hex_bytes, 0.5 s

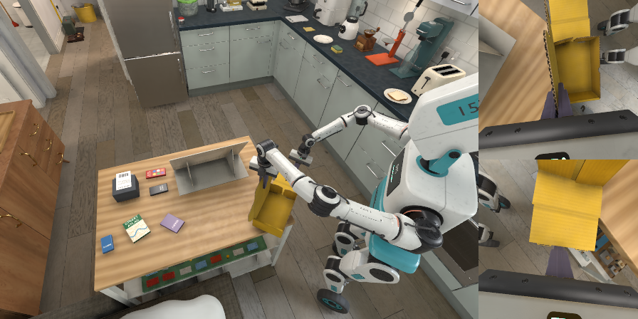R 349 1166 856, -24 92 -30, -90 -9 44, 0. L 140 949 645, 6 100 -2, 90 -6 -44, 3. Base. Camera 1913, 2 76 65, 100 -2 0

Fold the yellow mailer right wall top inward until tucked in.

AFF85849776C942A67FFF807807801800800800FFC800800800
